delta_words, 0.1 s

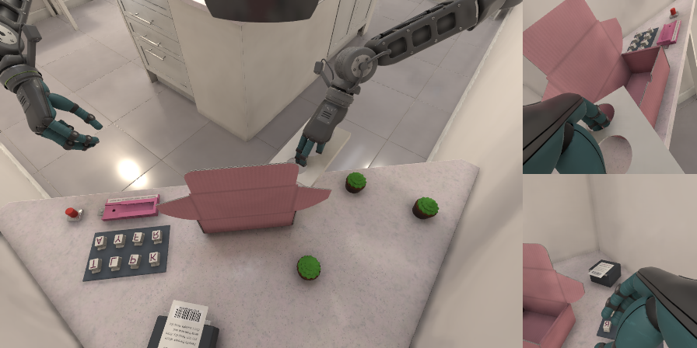R -369 414 384, 62 79 7, 11 0 -99, 30, tips 15 24 124, 24 69 125, 7 69 125, -10 40 66. L 130 526 430, 1 100 1, 59 -1 81, 83, tips 14 3 124, 24 -96 126, 6 -96 125, -10 -42 57. Base. Camera 666, 0 83 55, 100 0 0

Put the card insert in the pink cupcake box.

R right 0 open 1t500500500m500501500r500500500 L left 34 up 5 near 6 cw 9 close 15t501494501i500504500m500503500r500501501 B500500500
